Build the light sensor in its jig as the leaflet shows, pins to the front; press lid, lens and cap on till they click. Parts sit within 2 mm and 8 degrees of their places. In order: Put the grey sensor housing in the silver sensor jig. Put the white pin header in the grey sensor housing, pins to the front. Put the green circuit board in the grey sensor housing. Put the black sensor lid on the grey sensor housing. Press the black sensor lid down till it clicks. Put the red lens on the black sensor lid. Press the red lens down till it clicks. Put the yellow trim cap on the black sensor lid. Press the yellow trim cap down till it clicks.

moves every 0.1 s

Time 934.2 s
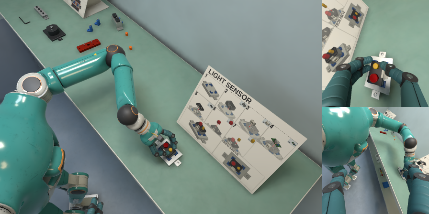C555 R448674283481550584584463541126t500425646i512574647m488574647e424706208 L513720357564575482440533427018t500519645i512486645m488482647e457678439

L502483504i500498501
L504491510i500498501m500501499e495491507
L504498512i500498500
L502502508
L501505503i500499500
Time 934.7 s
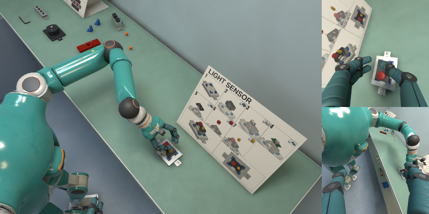C555 R448674283481550584584463541126t500425646i512574647m488574647e424706208 L514717361563575482440533427018t500518646i512483646m488483646e455675442

L501508501
L500509501
L500509500
L500509501
Lt500503501
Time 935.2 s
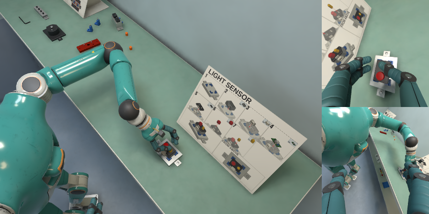C555 R447674283481550584584463541126t500425646i512574647m488574647e424706208 L514719360564574481440533427015t500515644i512483646m488483646e455677442

L501507502
Lt500505502
Lt500506502
L501503503
L501496503t500507502
L498488503501499500500t500517502i500491500m500491500
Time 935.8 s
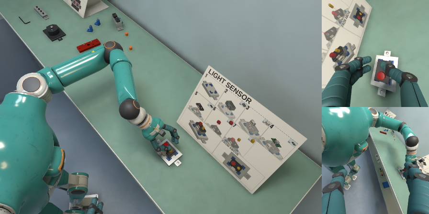C555 R448674283481550584584463541126t500425646i512574647m488574647e425706208 L515718361563575482440533427020t500520646i512483646m488483646e455676443

L492479502500500498500t500524500i500483500m500483500
L481477504499500495500t500523499i500476500m500476500
L469482509498500492500t500514499i500481500
L465487511497500491500t500505500
L468490509497500493500
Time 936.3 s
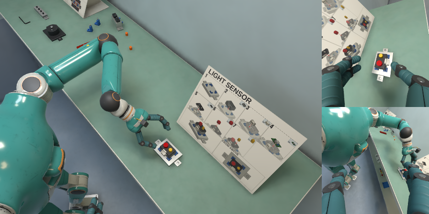C555 R448674283481550584584463541126t500425646i512574647m488574647e425706208 L501708365572566479444537426069t500544645i512458646m488458647e449672450

L476493506498500495500
L485496504499500496500
L492498502
L497499501
L499499500
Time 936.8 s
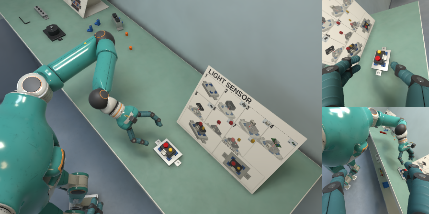C555 R448674283481550584584463541126t500425646i512574647m488574647e424706208 L495706367575562478446539425069t500544646i512457646m488458646e446672453

hold
L500500500
hold
hold
hold
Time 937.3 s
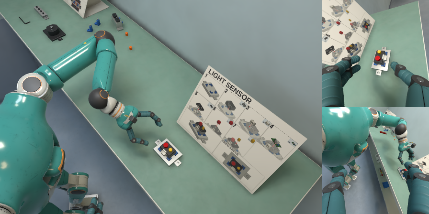C555 R448674283481550584584463541126t500425646i512574647m488574647e424706208 L495706367575563478446539425069t500544646i512457646m488458646e446672453

hold
hold
hold
hold
hold
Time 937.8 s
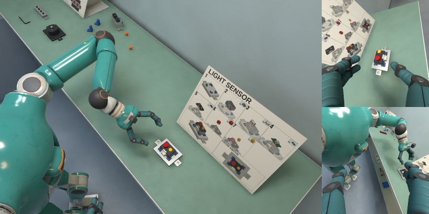C555 R448674283481550584584463541126t500425646i512574647m488574647e424706208 L495706367575563478446539425069t500544646i512457646m488458646e446672453

done
